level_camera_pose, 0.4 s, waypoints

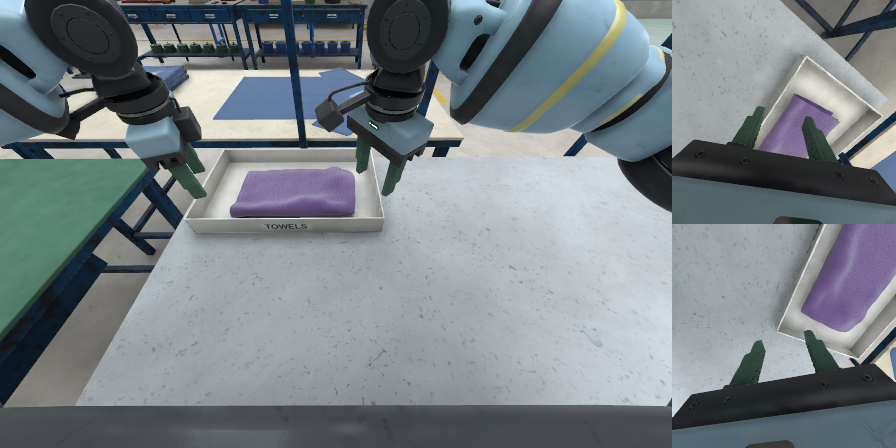R 67 243 311, -1 99 13, -61 -11 79, 56. L -243 249 313, -1 99 12, -34 -11 93, 54. Base. Head 0 50. Camera 417, 0 77 64, 100 0 0
R517561328499599513439489579056 L439562328499599512466489593054 B500500500 E500500

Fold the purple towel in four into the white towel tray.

R525560324501599511429492570059 L436562324500599510459491591059
